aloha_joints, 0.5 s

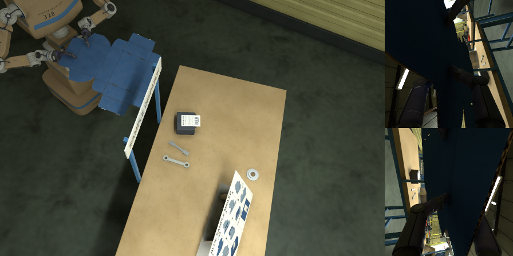R joints 46 56 -64 125 31 -25 45, 532 -201 1045, 88 42 23, -23 -3 97, 0, tips 0 -6 145, 0 7 146. L joints 55 5 -78 103 43 -39 15, 517 -83 1039, 82 -54 18, 24 4 -97, 0, tips 0 6 145, 0 -7 146. Torso joints 381. Base. Camera 1749 -727 2525, -25 38 -89, 77 63 6
[0.962, 0.093, -1.366, 1.806, 0.743, -0.678, 0.265, 0.00, 0.000, 0.006, 0.145, 0.000, -0.007, 0.146, 0.811, 0.986, -1.125, 2.190, 0.543, -0.433, 0.791, 0.00, 0.000, -0.006, 0.145, 0.000, 0.007, 0.146, 0.381, 0.000, 0.000, 0.000]

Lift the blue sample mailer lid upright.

[0.963, 0.094, -1.367, 1.805, 0.743, -0.677, 0.264, 0.00, 0.000, -0.017, 0.132, 0.000, 0.035, 0.112, 0.809, 0.986, -1.125, 2.187, 0.547, -0.426, 0.791, 0.00, 0.000, 0.016, 0.133, 0.000, -0.034, 0.112, 0.381, -0.015, 0.030, 0.000]
